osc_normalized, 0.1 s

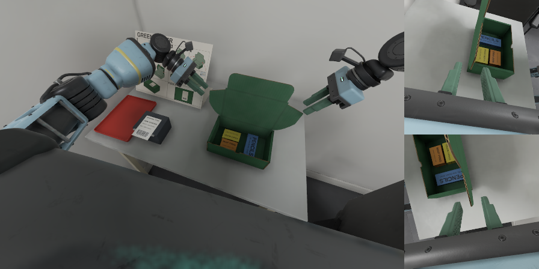R 585 -220 226, 5 42 -91, 99 -10 1, 34. L 618 151 192, -6 -80 -60, -100 8 0, 34. Base. Head 16 55. Camera 151 20 563, 55 16 -82, 28 -96 0

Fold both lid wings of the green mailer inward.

[-0.001, 0.033, -0.057, 0.000, 0.000, 0.000, 0.38, -0.004, -0.054, -0.040, 0.000, 0.000, -0.007, 0.38, 0.000, 0.000, 0.000, 0.000, 0.000]
